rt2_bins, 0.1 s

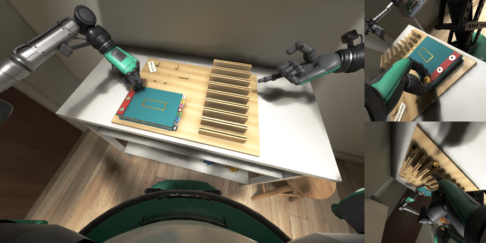R 499 -279 198, 19 95 26, 3 26 -97, 56, tips 17 21 106, 27 143 97, 6 40 64, -10 38 59, -21 38 54. L 505 210 67, -1 0 -100, 43 90 -1, 16, tips 15 -31 124, 24 -61 126, 6 -63 126, -10 -43 56, -22 -41 51. Base. Head 1 52. Camera 131 1 447, 49 2 -87, 2 -100 0

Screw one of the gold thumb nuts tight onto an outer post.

0 128 128 128 128 128 128 108 128 128 128 128 128 128 128 128 128 128 128 128 128 128 128 128 128 128 129 128 117 251 128 128 128 128 128 128 128 128 128 128 128 128 128 128 128 128 128 128 128 128
